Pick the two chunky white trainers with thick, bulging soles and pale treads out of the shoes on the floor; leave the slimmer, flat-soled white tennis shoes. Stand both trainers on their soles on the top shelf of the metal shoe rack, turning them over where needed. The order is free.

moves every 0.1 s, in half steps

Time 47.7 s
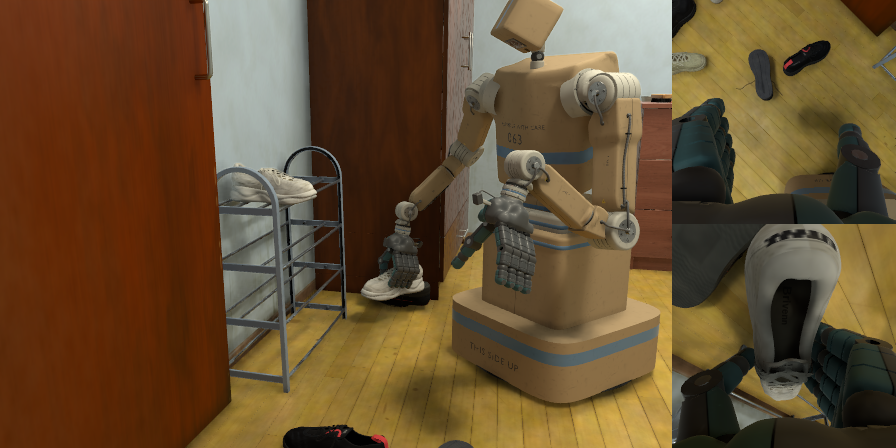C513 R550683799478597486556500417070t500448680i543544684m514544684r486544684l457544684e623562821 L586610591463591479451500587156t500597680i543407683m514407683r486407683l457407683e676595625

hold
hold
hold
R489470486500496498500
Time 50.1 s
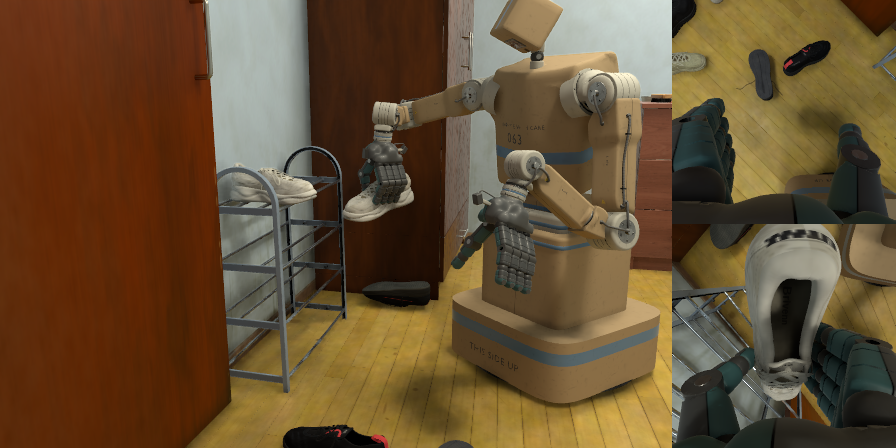C513 R531589742490599503562509422070t500448680i543544684m514544684r486544684l457544684e566528818 L586610591464591479451500587156t500597680i543407683m514407683r486407683l457407683e676596625

R494398456498506510500
R486398459497508512500
R478400461493512514500
R465402467491516514500
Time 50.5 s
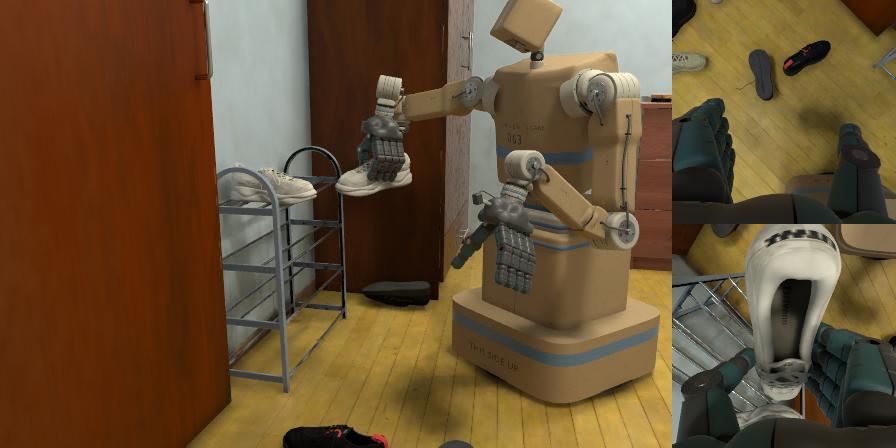C513 R527565731480598500554511416070t500448680i543544684m514544684r486544684l457544684e556523810 L586610591464591479451500587156t500597680i543407683m514407683r486407683l457407683e676596625

R453408472489518515500
R437416481489524513500
R425426489486528511500
R414440502486530509500
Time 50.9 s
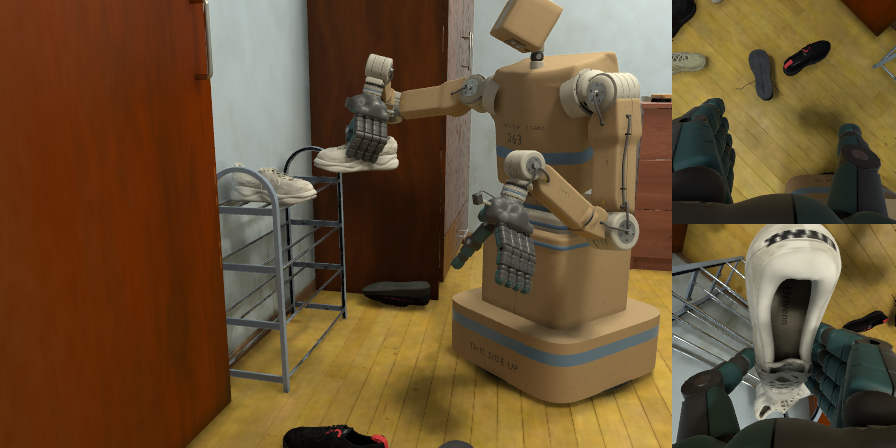C513 R512549727472596496536506407070t500448680i543544684m514544684r486544684l457544684e550519804 L586610591464591479451500587156t500597680i543407683m514407683r486407683l457407683e676596625

R409450514488532507500
R405464524490534504500
R403476534490536502500
R408492546492536502500
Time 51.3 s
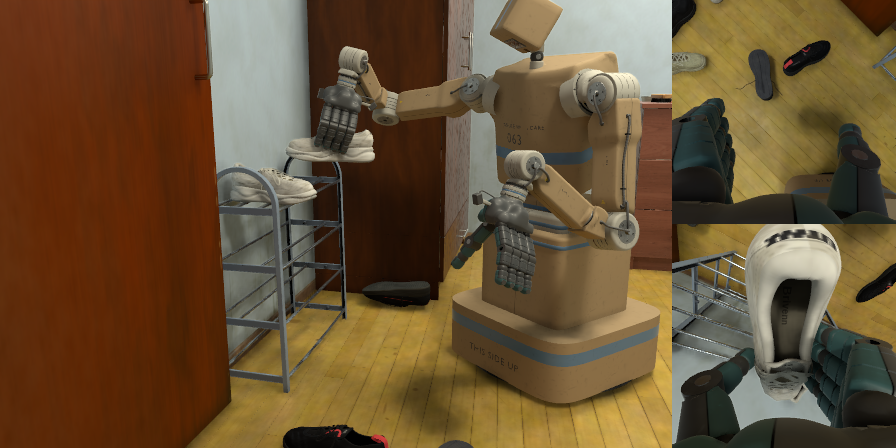C513 R490544733470595495511499401070t500448680i543544684m514544684r486544684l457544684e546520799 L586610591464591479451500587156t500597680i543407683m514407683r486407683l457407683e676596625

R412506554494536500500
R420520559498534500500
R432528559500530500500
R448536558502524498500
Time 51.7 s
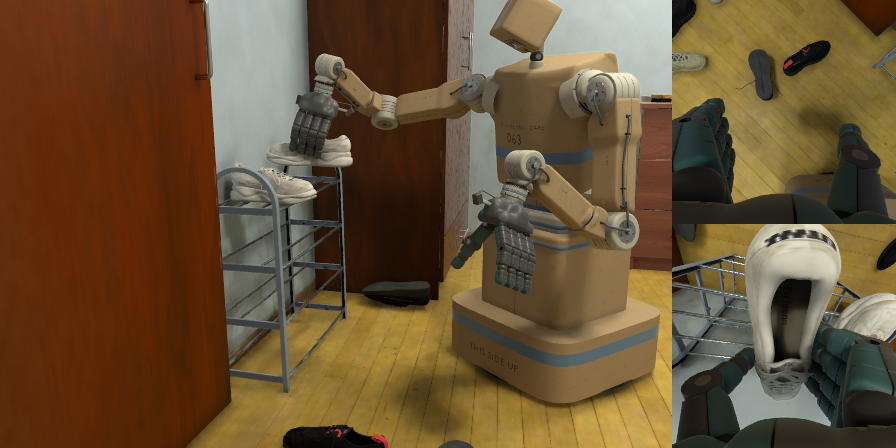C513 R473550745471596500487496401070t500448680i543544684m514544684r486544684l457544684e545523797 L586610591464591479451500587156t500597680i543407683m514407683r486407683l457407683e676596625

R460540554502522498500
R468542547502518500500
R478542541504514500500
R485540533504510498500
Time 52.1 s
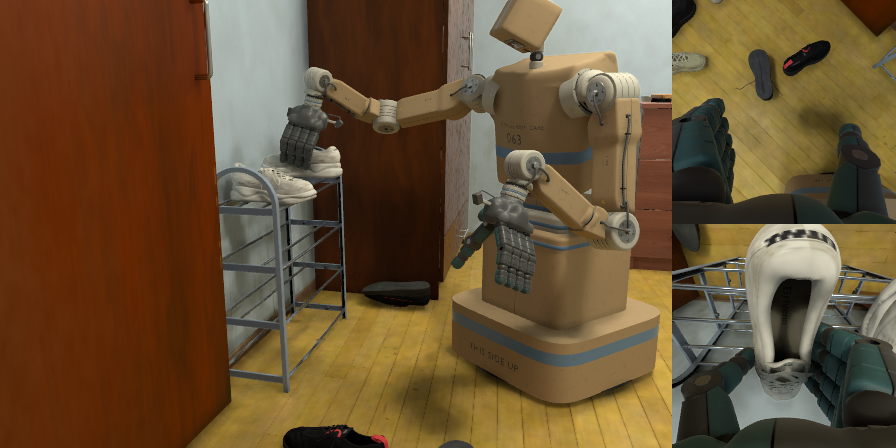C513 R467559754474596504475498403070t500448680i543544684m514544684r486544684l457544684e546527797 L586610591463591479451500587156t500597680i543407683m514407683r486407683l457407683e676596625

R491538526504508498500
R497534520502506500500
R501526514
R502518508
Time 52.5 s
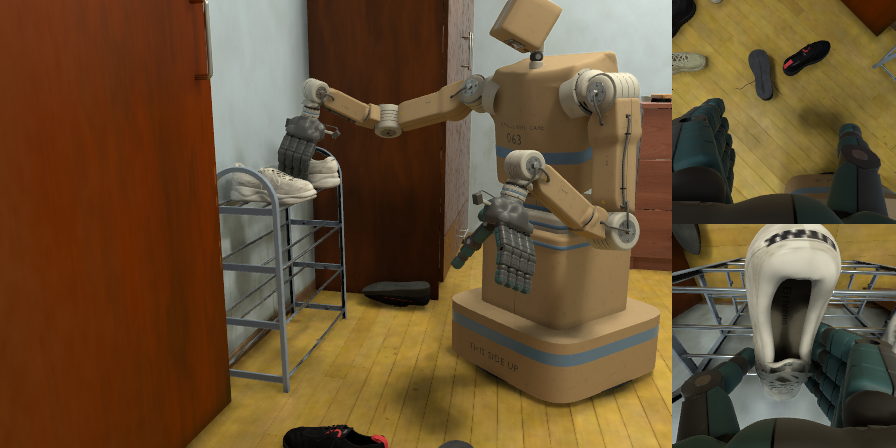C513 R465569759475597507471499404070t500448680i543544684m514544684r486544684l457544684e547531797 L586610591464591479451500587156t500597680i543407683m514407683r486407683l457407683e676596625

R502512502502500500500
R504502500
R504496500
hold
hold
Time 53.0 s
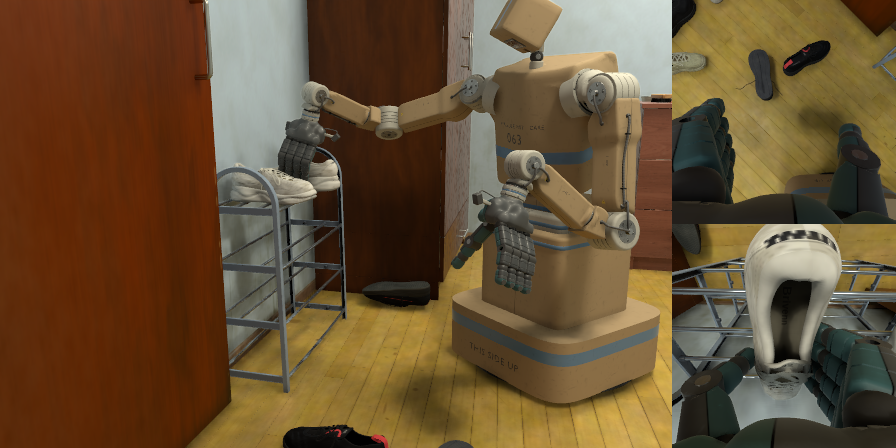C513 R465571759475597508470500404070t500448680i543544684m514544684r486544684l457544684e548532797 L586610591463591479451500587156t500597680i543407683m514407683r486407683l457407683e676595625

R504496500t500521497i500490498m500491498r500491498l500491498
Rt500507500i500497500m500497500r500497500l500497500
Rt500499500i500501500m500501500r500501500l500501500
Rt500499500i500502500m500502500r500502500l500502500
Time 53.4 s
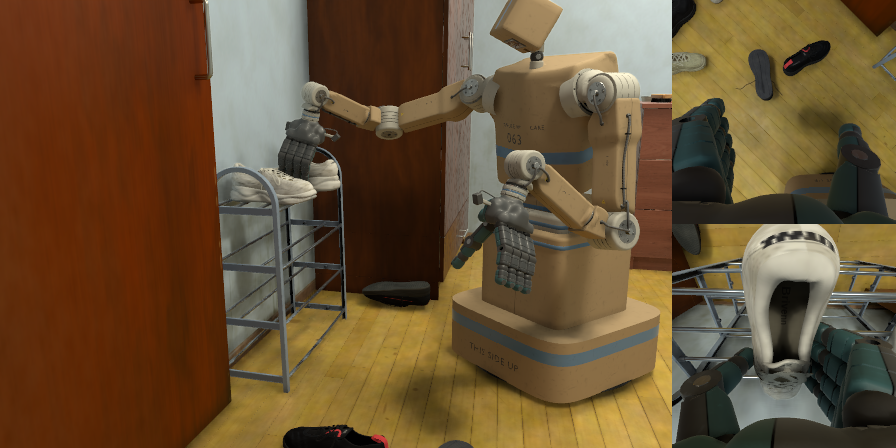C513 R465571759475597507471500404073t500446680i543544684m514544684r486545684l457545684e548532797 L586610591463591479451500587156t500597680i543407683m514407683r486407683l457407683e676595625

Rt500499500i500502500m500502500r500502500l500502500
Rt500499500i500502500m500502500r500502500l500502500
Rt500497500i500507500m500507500r500507500l500507500
Rt500491500i500514500m500513500r500515500l500515500
Rt500484500i500517500m500517500r500519500l500520500
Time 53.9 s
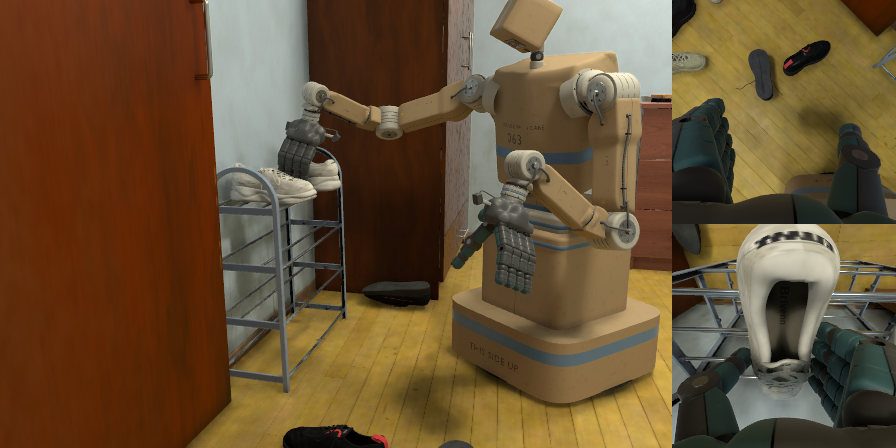C513 R465571759475597508471500404089t500440680i543555684m514555684r486555684l457555684e548533797 L586610591464591479451500587156t500597680i543407683m514407683r486407683l457407683e676596625

Rt500478500i500518500m500518500r500519500l500519500
Ri500516500m500516500r500516500l500516500
Rt500490500
Rt500497500
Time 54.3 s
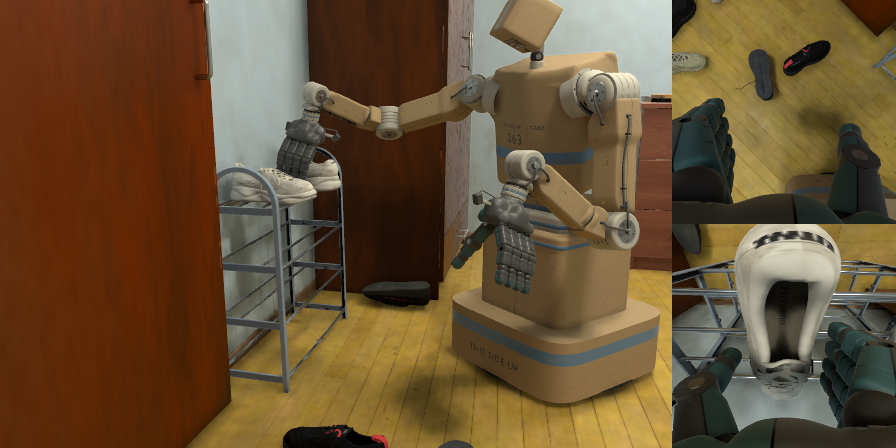C513 R465571759475597508471500404124t500422680i543573684m514573684r486573684l457573684e548533797 L586610591464591479451500587156t500597680i543407683m514407683r486407683l457407683e676596625

hold
R502492500
R506470498
R510446496498502502500
R512424491
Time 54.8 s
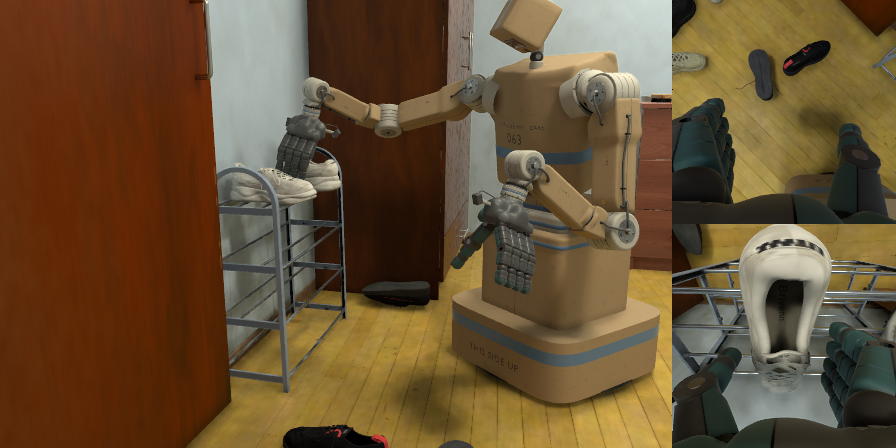C513 R466567758475597507470500405125t500422680i543574684m514574684r486574684l457574684e547530797 L586610591464591479451500587156t500597680i543407683m514407683r486407683l457407683e676596625

R509416488498502504500
R489414478497504512500
R471416475495508518500
R475416475495508518500
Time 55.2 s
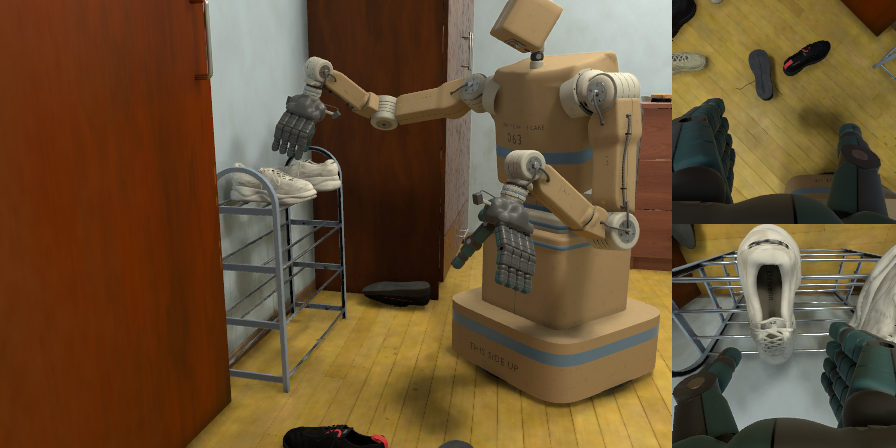C513 R463548754467594506467494406125t500422680i543574684m514574684r486574684l457574684e544523795 L586610591463591479451500587156t500597680i543407683m514407683r486407683l457407683e676596625

R487414479497508516500
R489416480497508516500
R487428483495506514500
R487440487495504512500
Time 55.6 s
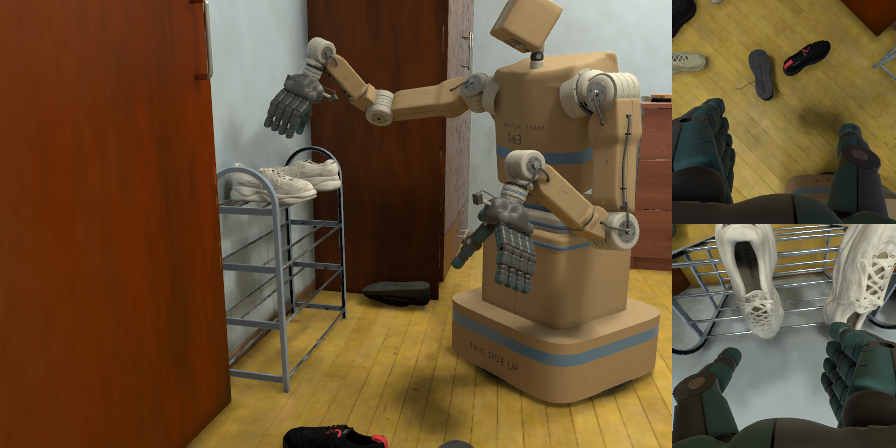C513 R459531750457590505463487408126t500422680i543574684m514574684r486574684l457574684e540518790 L586610591463591479451500587156t500597680i543407683m514407683r486407683l457407683e676596625

R492450490496504510500
R498470494498502508500
R502488496
R504496500
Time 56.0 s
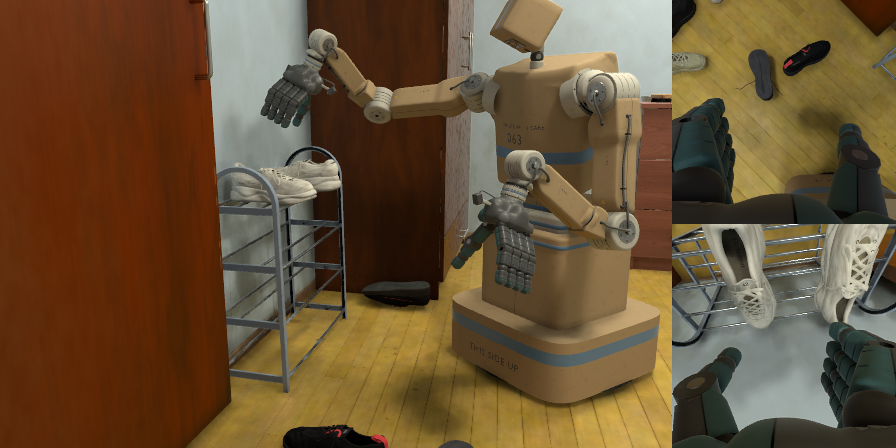C513 R458525748453588504462483409126t500422680i543574684m514574684r486574684l457574684e539516789 L586610591464591479451500587156t500597680i543407683m514407683r486407683l457407683e676596625

hold
hold
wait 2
R506496502
hold
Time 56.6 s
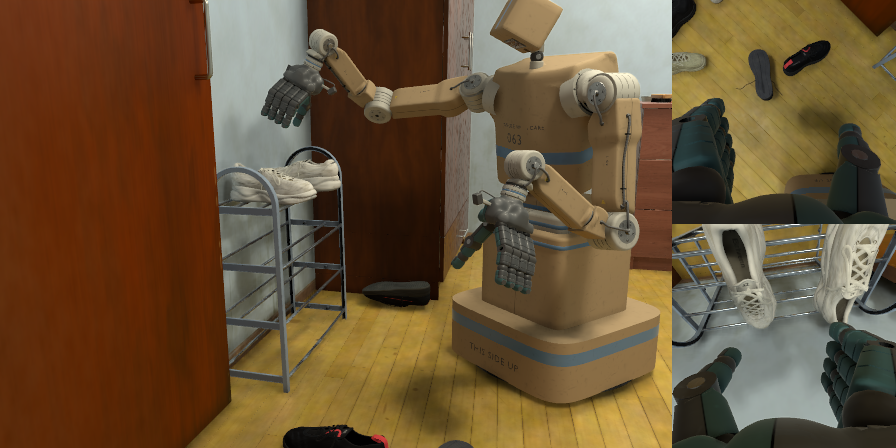C513 R458525748453588504462484409126t500422680i543574684m514574684r486574684l457574684e539516789 L586610591464591479451500587156t500597680i543407683m514407683r486407683l457407683e676596625

hold
hold
hold
hold
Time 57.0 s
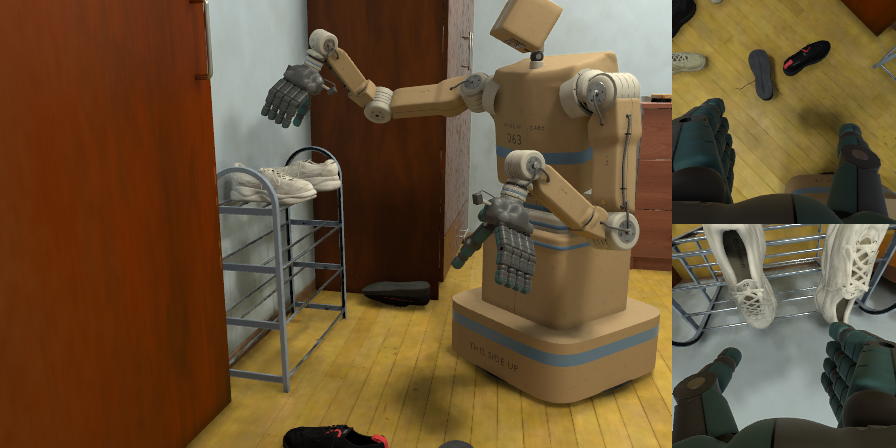C513 R458525748453588504462484409126t500422680i543574684m514574684r486574684l457574684e539516789 L586610591464591479451500587156t500597680i543407683m514407683r486407683l457407683e676596625

hold
hold
hold
hold
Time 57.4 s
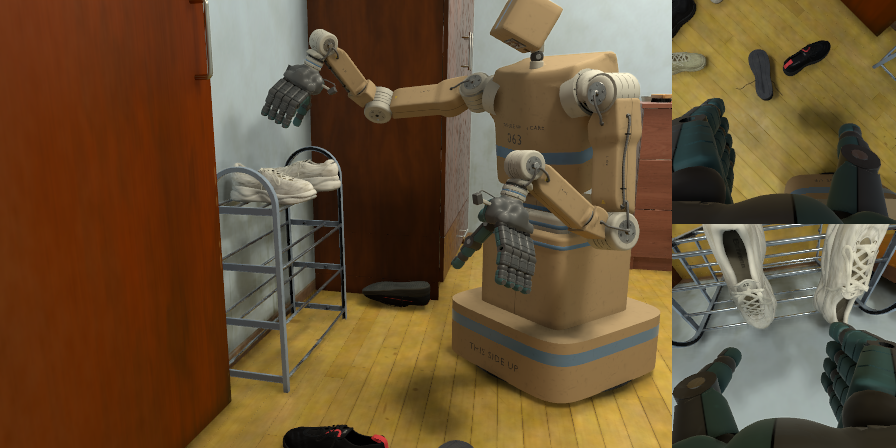C513 R458525748453588504462483409126t500422680i543574684m514574684r486574684l457574684e539516789 L586610591464591479451500587156t500597680i543407683m514407683r486407683l457407683e676596625

done
